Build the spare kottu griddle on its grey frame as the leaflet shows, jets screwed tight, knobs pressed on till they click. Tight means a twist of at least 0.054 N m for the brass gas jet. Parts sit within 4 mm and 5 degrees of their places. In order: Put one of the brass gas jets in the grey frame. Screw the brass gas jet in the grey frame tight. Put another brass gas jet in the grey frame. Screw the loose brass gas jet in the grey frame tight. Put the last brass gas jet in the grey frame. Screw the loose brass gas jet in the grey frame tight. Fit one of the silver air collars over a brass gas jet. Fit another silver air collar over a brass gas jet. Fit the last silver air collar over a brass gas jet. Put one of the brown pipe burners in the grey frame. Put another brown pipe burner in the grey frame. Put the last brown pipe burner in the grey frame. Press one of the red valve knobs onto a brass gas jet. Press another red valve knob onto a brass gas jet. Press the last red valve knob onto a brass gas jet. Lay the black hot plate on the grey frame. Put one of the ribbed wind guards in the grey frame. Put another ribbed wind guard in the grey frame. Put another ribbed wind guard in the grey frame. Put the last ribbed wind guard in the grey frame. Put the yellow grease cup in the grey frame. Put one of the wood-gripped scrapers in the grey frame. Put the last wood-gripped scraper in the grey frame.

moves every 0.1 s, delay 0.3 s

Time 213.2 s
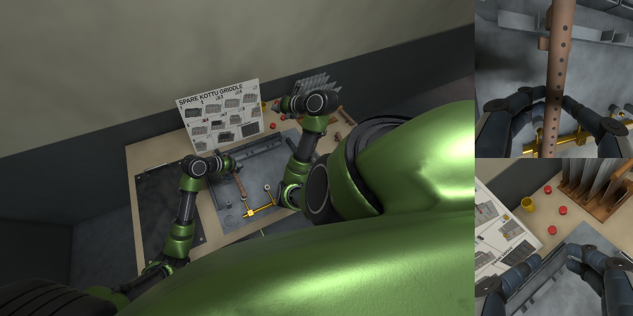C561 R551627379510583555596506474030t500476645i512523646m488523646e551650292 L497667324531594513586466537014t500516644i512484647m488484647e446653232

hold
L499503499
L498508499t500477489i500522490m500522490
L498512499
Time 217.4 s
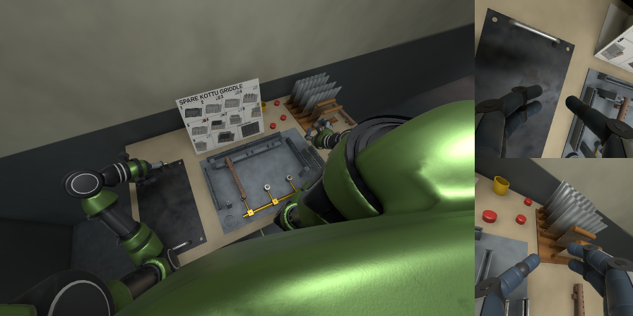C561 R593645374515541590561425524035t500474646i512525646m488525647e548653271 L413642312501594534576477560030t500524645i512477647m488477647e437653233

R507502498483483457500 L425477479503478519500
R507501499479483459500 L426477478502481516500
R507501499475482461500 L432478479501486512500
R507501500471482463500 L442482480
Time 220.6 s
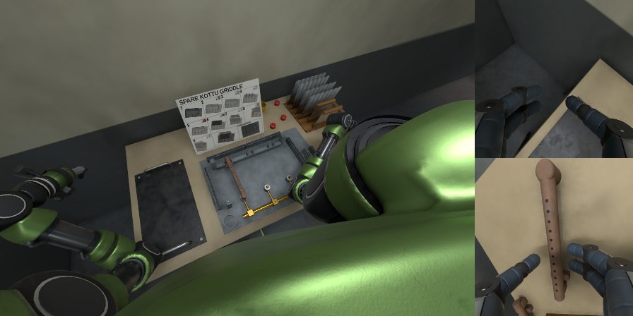C561 R646677369535594502406535496032t500475645i512524646m488524647e565647296 L361626298454583531548494588030t500524645i512477647m488477647e422650238

Rt500505500i500496500m500495500
Rt500501500i500496500m500495500
Rt500499500i500496500m500495500
R499499499500500501500i500496501m500500499
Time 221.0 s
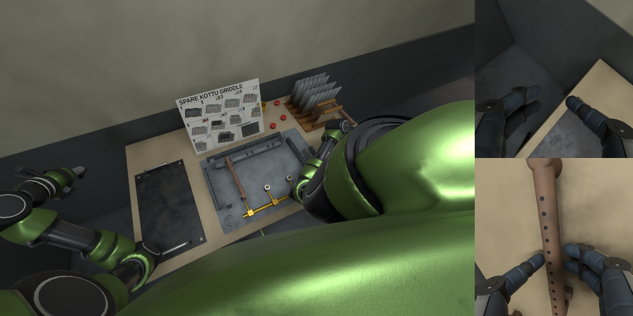C561 R648684369535594502406535496021t500481646i512520646m488518647e565647296 L361626297454583531548494588030t500524645i512477647m488477647e422650237

Ri500496500m500501499
Ri500495500
R500497499t500507498i500495498m500495499
R500487499t500517493i500488495m500487496
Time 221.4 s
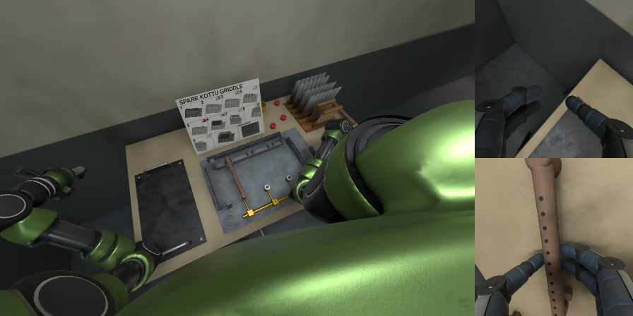C561 R648684369534594502406534496019t500480646i512516647m488517646e565647296 L361627298454583531548494588030t500524645i512477647m488477647e422650238

R497474498500499500500t500526487i500481491m500480492
R485458496500498499500t500526487i500479490m500479491
R470448493500496500500t500524488
R454448489500495500500t500523489
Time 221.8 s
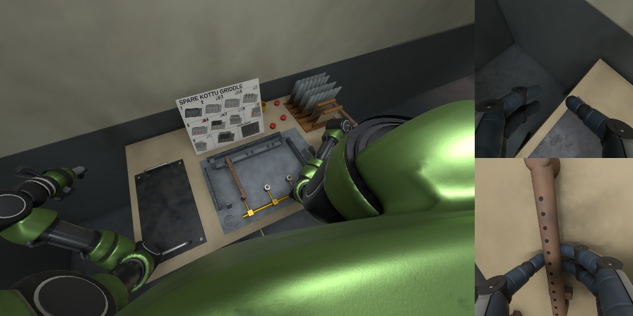C561 R648681369534594502406534496015t500483645i512515647m488515646e565647296 L361626297454583531548494588030t500524645i512477647m488477647e422650237

R443452487500493500500
R435462485500493500500
R431468484500492500500
R429475483499492500500
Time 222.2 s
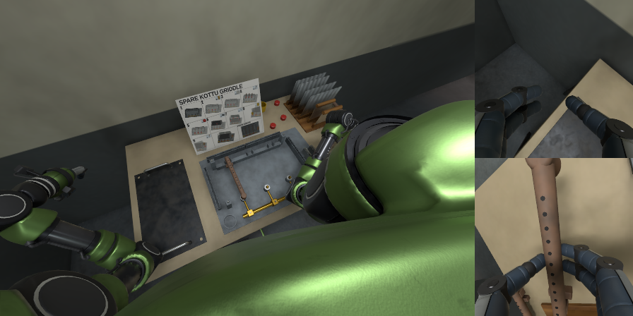C561 R635664367534594504406534491015t500483644i512515647m488515646e560649293 L361626297453583531548494588030t500524645i512477647m488477647e422650237

R427480483499492501500
R426486483499492501500
R426491483500492501500
R425495482500492501500
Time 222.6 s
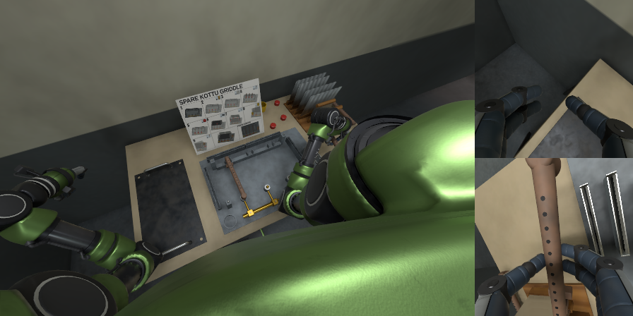C561 R611655362534594507408535482015t500483644i512515647m488515646e552652284 L361626297453583531548494588030t500524645i512477647m488477647e422650238

R425499482500492501500
R425505482499492501500
R427512483499493500500
R430521484499493500500
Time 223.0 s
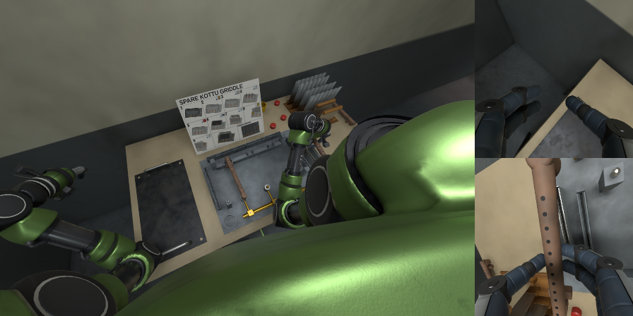C561 R586653356533594510410535474015t500483644i512515647m488515646e547653273 L361627298454583531548494588030t500524645i512477647m488477647e423650238

R436528485500494501500
R452532488500495501500
R469532492500496501500t500522490m500478491
R485523496
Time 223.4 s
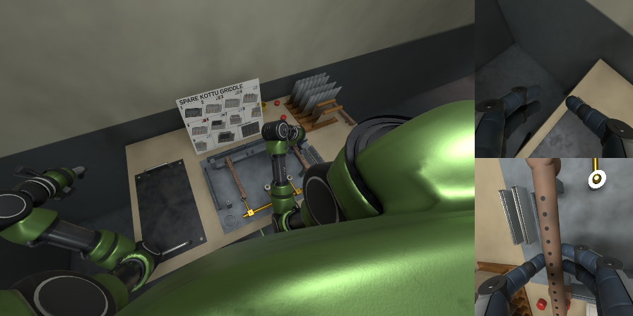C561 R562658351533594512413535466014t500483644i512515647m488515646e547653264 L361627298454583531548494588030t500524645i512477647m488477647e423650238

R494513498
hold
hold
hold
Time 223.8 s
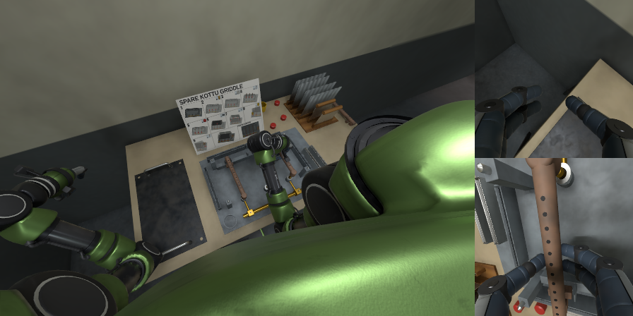C561 R554667349532594514414535463014t500483644i512515647m488515646e549653260 L361627298454583531548494588030t500524645i512477647m488477647e423650238

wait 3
R501499500
hold
Ri500478490m500478490
hold
hold
R501500498499500504500
R502500498499500507500
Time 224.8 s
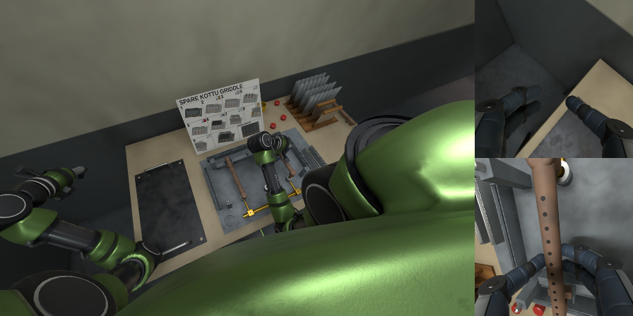C561 R554668349532594513414534463014t500483644i512515647m488515646e549653260 L361627298454583531548494588030t500524645i512477647m488477647e423650238

R502502498499499508500
R501504498499499507500
R501508498t500521491i500478489m500478489
R501512498
R501514499500500501500
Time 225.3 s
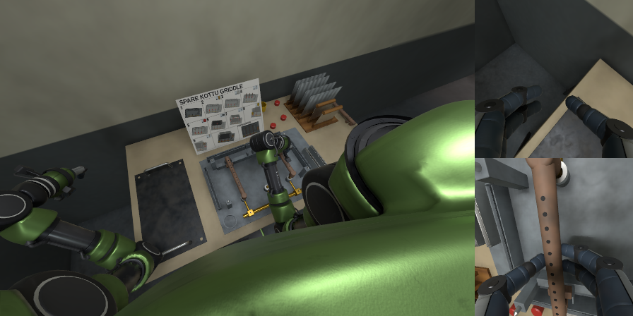C561 R554668349525596512412528462014t500483644i512515647m488515646e549653259 L361627298454583531548494588030t500524645i512477647m488477647e423650238

R501514499
R500509499
hold
R500500499
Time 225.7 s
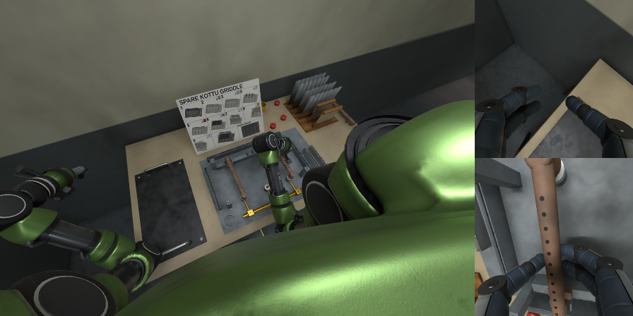C561 R554673349522597512411525462014t500483645i512514646m488514646e549653257 L361627298454583531548494588030t500524645i512477647m488477647e423650238

hold
hold
R501500499t500512496i500489496m500489496
Rt500499500i500499500m500499500
Rt500499500i500501500m500501500
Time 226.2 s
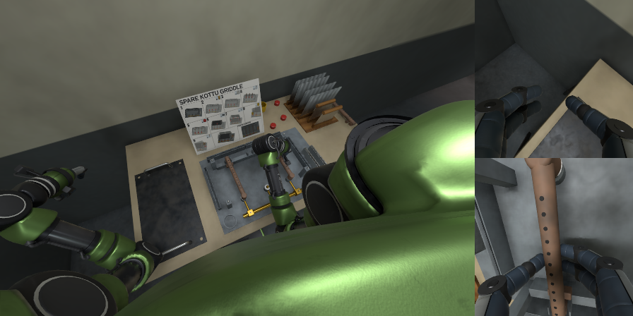C561 R554674349522597512411525462014t500483645i512514646m488514646e550653257 L361627298454583531548494588030t500524645i512477647m488477647e423650238

Rt500498500i500503500m500503500
Rt500497500i500504500m500504500
Rt500495500i500507500m500506500
hold
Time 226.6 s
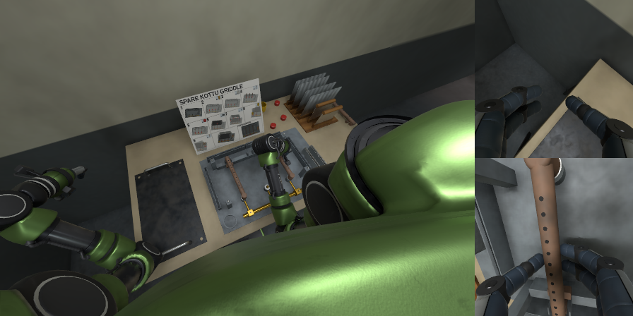C561 R554675349522597512411525462019t500480645i512516647m488517646e550653257 L361627298454583531548494588030t500524645i512477647m488477647e423650238

Rt500498500m500504500
hold
hold
R499494499
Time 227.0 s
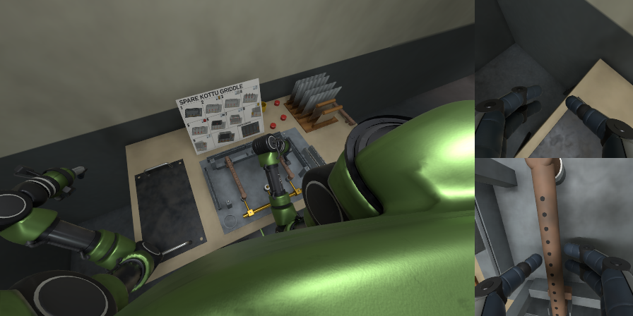C561 R554675349522597512411525462030t500476645i512523647m488522646e550653257 L361627298454583531548494588030t500524645i512477647m488477647e423650238

R497483498
R495469497t500498501i500502500m500503501
R496456497
R497452498t500498500i500502500m500502500
R500455499
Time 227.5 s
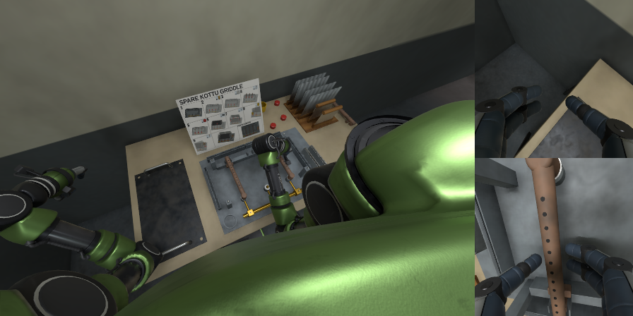C561 R554672348522597512411525462030t500476645i512523647m488523646e549653258 L361627298454583531548494588030t500524645i512477647m488477647e423650238

R501467500
hold
R501493499
hold
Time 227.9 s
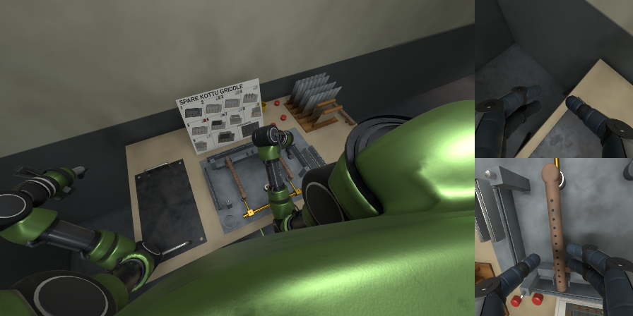C561 R553656348522597512411525462034t500474645i512525647m488525647e547653266 L361627298454583531548494588030t500524645i512477647m488477647e423650238

hold
hold
B500498500
B500490500
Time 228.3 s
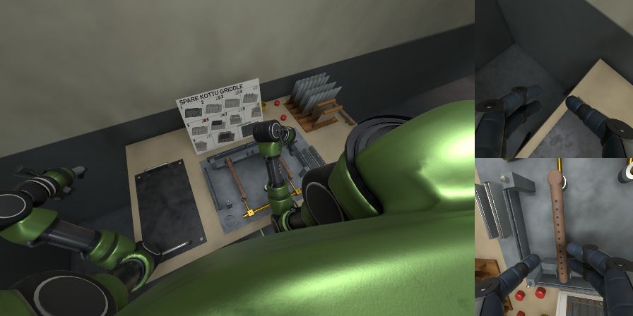C561 R553653348522597512411525462035t500474645i512525647m488525646e546653267 L361627298454583531548494588030t500524645i512477647m488477647e423650238

B500479500
B500467500
B500457500
B500448501
